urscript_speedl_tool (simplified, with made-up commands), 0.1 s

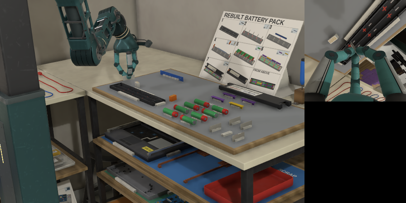R -127 509 1862, 0 100 -3, -69 -2 -72, 1, tips 0 -9 152, 9 5 153, -7 4 151. Base. Camera 594, -2 32 95, 100 6 0

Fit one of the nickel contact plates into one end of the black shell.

speedl(in_tool([-0.198, -0.048, 0.041, 0.02, 0.01, -0.77]), a=5)
rq_move(255)
set_thumb([0.000, 0.000, 0.000])
set_index([0.000, 0.000, 0.000])
set_middle([0.000, 0.000, 0.000])
set_base([0.000, 0.000, 0.00])
